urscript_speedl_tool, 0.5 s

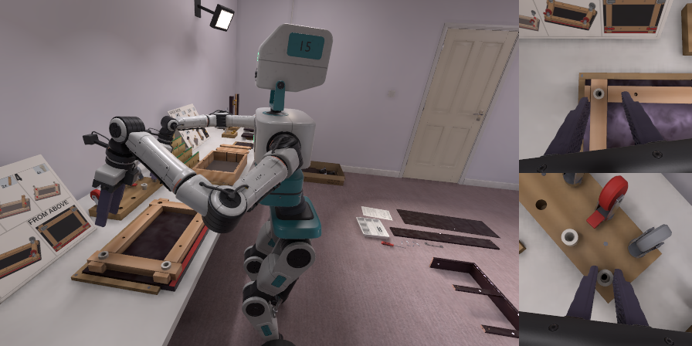R -474 506 1102, -30 93 -19, -54 0 84, 25. L -393 399 591, -34 94 0, -1 0 100, 51. Base. Camera 569, 2 39 92, 100 -6 0

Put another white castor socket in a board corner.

speedl(in_tool([0.007, -0.052, -0.068, 0.00, 0.00, 0.00]), a=5) # right
rq_move(255) # right
speedl(in_tool([0.000, 0.000, 0.000, 0.00, 0.00, 0.00]), a=5) # left
rq_move(153) # left
set_base([0.000, 0.000, 0.000])
